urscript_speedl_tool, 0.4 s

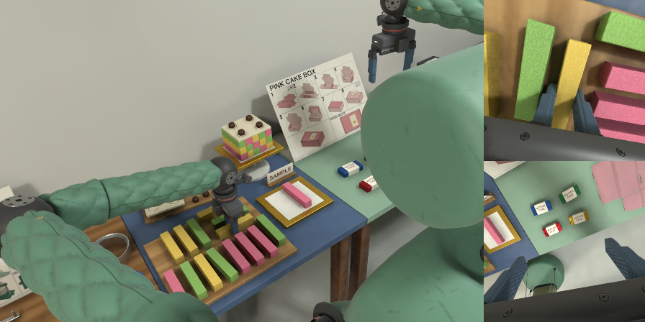R 374 499 1075, -1 100 0, 93 0 36, 110. L -134 832 839, 0 100 -1, 51 0 -86, 24. Camera 1642, -7 58 81, 99 12 0

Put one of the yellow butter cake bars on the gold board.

speedl(in_tool([0.000, 0.000, 0.000, 0.00, 0.00, 0.00]), a=5) # right
rq_move(0) # right
speedl(in_tool([0.021, 0.002, -0.109, 0.01, -0.01, -0.06]), a=5) # left
rq_move(201) # left
